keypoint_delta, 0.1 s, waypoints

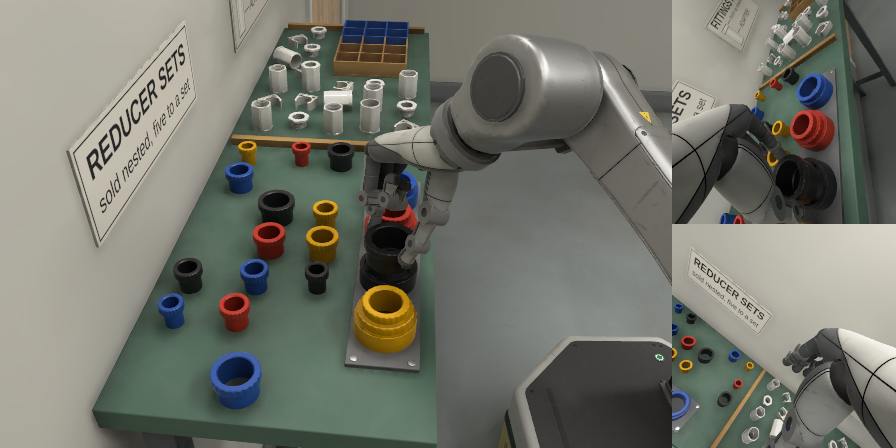R 88 155 784, 0 100 0, -100 0 2, 104, tips 9 -10 133, 25 112 135, 7 113 135, -11 113 131. L 57 402 506, -24 96 -13, 48 0 -88, 33, tips 13 -16 134, 16 -82 135, 7 -48 68, -11 -47 60. Camera 469, 0 61 79, 100 0 0

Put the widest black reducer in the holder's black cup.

R500500500501500501501499501 L497506502497500511507500482t502473494i503526493m500500500r500500500
